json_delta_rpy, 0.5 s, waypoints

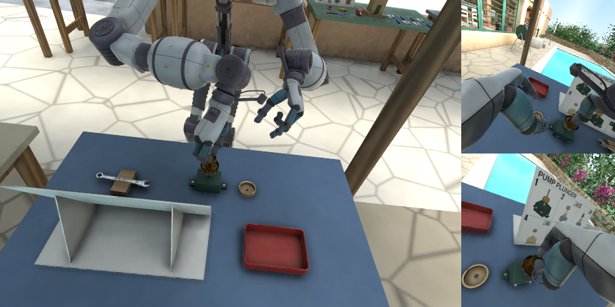R 714 170 136, 0 0 -100, 94 -34 0, 0, tips 24 42 133, 27 71 135, 9 54 90. L 588 313 204, 54 -54 -64, -71 -70 -1, 36, tips 21 -19 153, 21 -97 154, 8 -54 93. Camera 1274 306 716, -71 -10 -69, -23 97 10

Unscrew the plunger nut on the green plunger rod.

{"right": {"position": {"x": 0.7, "y": 0.6, "z": 0.0}, "rotation": {"roll": -0.2, "pitch": 0.1, "yaw": 45.8}, "thumb": {"thumb_x": 1.1, "thumb_y": 7.5, "thumb_z": -2.8}, "index": {"index_x": 1.0, "index_y": -6.8, "index_z": -2.8}, "middle": {"middle_x": 0.0, "middle_y": 0.0, "middle_z": -7.7}}, "left": {"position": {"x": 0.1, "y": 0.2, "z": -0.1}, "thumb": {"thumb_x": 0.0, "thumb_y": 0.1, "thumb_z": 0.0}, "index": {"index_x": -0.2, "index_y": 0.0, "index_z": 0.0}, "middle": {"middle_x": 0.0, "middle_y": 0.1, "middle_z": 0.0}}}
